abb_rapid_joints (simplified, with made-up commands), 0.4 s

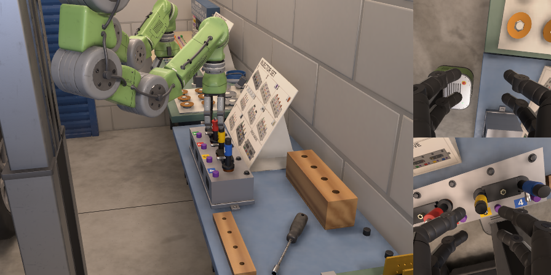R joints -45 -14 61 66 120 148 -90, 367 87 199, 0 0 -100, -27 -96 0, 42, tips 18 -29 147, 18 29 147, -18 28 147, -18 -29 146. L joints 60 -16 62 66 120 148 -115, 280 542 199, 0 0 -100, 100 9 0, 55, tips 18 36 147, 18 -36 146, -18 -36 147, -18 37 146. Torso joints 831. Base. Camera 131 -1096 682, 16 90 -41, 98 -18 -2
T_ROB_R: MoveAbsJ [-44.7,-14.0,61.0,65.7,119.9,147.8,-89.9], v10, fine, tool0;
T_ROB_R: g_MoveTo 42.1;
T_ROB_R: Set_thumb [18.1,-28.9,146.8];
T_ROB_R: Set_index [18.4,29.2,146.7];
T_ROB_R: Set_middle [-18.4,28.4,146.9];
T_ROB_R: Set_ring [-18.4,-28.8,146.5];
T_ROB_L: MoveAbsJ [60.1,-15.6,62.3,66.1,120.2,147.9,-115.1], v10, fine, tool0;
T_ROB_L: g_MoveTo 55.4;
T_ROB_L: Set_thumb [18.3,35.8,146.8];
T_ROB_L: Set_index [18.4,-35.6,146.5];
T_ROB_L: Set_middle [-18.4,-36.2,146.7];
T_ROB_L: Set_ring [-18.4,36.5,146.5];
Set_torso [831.4];
Set_base [0.0,0.0,0.0];

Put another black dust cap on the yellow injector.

T_ROB_R: MoveAbsJ [-43.7,-18.1,63.3,67.8,119.2,148.7,-91.7], v50, fine, tool0;
T_ROB_R: g_MoveTo 42.4;
T_ROB_R: Set_thumb [18.0,-29.0,146.8];
T_ROB_R: Set_index [18.4,29.6,146.6];
T_ROB_R: Set_middle [-18.4,27.8,146.1];
T_ROB_R: Set_ring [-18.4,-29.1,146.5];
T_ROB_L: MoveAbsJ [60.1,-15.8,62.4,66.2,120.2,148.0,-115.2], v10, fine, tool0;
T_ROB_L: g_MoveTo 55.2;
T_ROB_L: Set_thumb [18.3,35.8,146.0];
T_ROB_L: Set_index [18.4,-35.7,146.4];
T_ROB_L: Set_middle [-18.4,-35.9,146.7];
T_ROB_L: Set_ring [-18.4,36.2,146.7];
